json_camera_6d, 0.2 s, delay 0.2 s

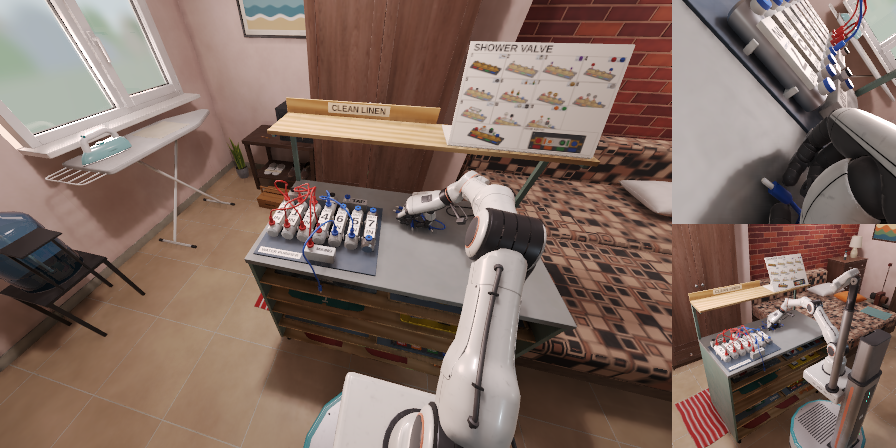R 334 5 983, 5 54 84, -97 -18 17, 11, tips 24 44 154, 25 90 157, 9 61 105, -14 57 93, -31 56 85. Base. Head 14 43. Camera 1541, 0 -73 -69
{"arm": {"position": [0.334, 0.005, 0.983], "rotation": [-0.247, 0.821, -0.515, -0.968, -0.184, 0.171], "gripper": 0.011, "thumb": [0.024, 0.044, 0.154], "index": [0.025, 0.090, 0.157], "middle": [0.009, 0.061, 0.105], "ring": [-0.014, 0.057, 0.093], "little": [-0.031, 0.056, 0.085]}, "base": [0.000, 0.000, 0.000], "head": [0.236, 0.757]}

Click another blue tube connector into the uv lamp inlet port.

{"arm": {"position": [0.335, 0.007, 0.983], "rotation": [-0.247, 0.820, -0.516, -0.968, -0.184, 0.171], "gripper": 0.011, "thumb": [0.024, 0.043, 0.155], "index": [0.025, 0.089, 0.157], "middle": [0.009, 0.062, 0.105], "ring": [-0.014, 0.057, 0.093], "little": [-0.030, 0.056, 0.085]}, "base": [0.000, 0.000, 0.000], "head": [0.236, 0.757]}
